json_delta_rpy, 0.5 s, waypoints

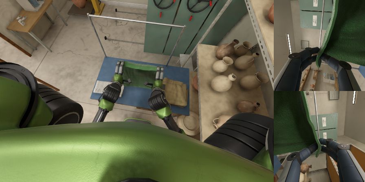R 468 -75 1244, 99 0 14, -14 0 99, 0, tips 0 -8 142, 12 6 144, -12 8 145. L 468 169 1245, 99 0 13, 13 1 -99, 0, tips 0 6 141, 12 -8 144, -12 -7 144. Base. Camera 85 9 1800, 35 6 -93, 16 -99 0

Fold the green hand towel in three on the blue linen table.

{"right": {"position": {"x": -10.0, "y": -4.2, "z": -11.8}, "rotation": {"roll": -0.1, "pitch": 0.9, "yaw": 0.0}, "thumb": {"thumb_x": 0.0, "thumb_y": 17.3, "thumb_z": -9.3}, "index": {"index_x": 0.0, "index_y": -12.6, "index_z": -5.9}, "middle": {"middle_x": 0.0, "middle_y": -14.5, "middle_z": -6.8}}, "left": {"position": {"x": -9.6, "y": -3.8, "z": -14.7}, "rotation": {"roll": -0.1, "pitch": 0.5, "yaw": 0.0}, "thumb": {"thumb_x": 0.0, "thumb_y": -14.9, "thumb_z": -8.0}, "index": {"index_x": 0.0, "index_y": 14.2, "index_z": -6.8}, "middle": {"middle_x": 0.0, "middle_y": 12.5, "middle_z": -5.9}}}
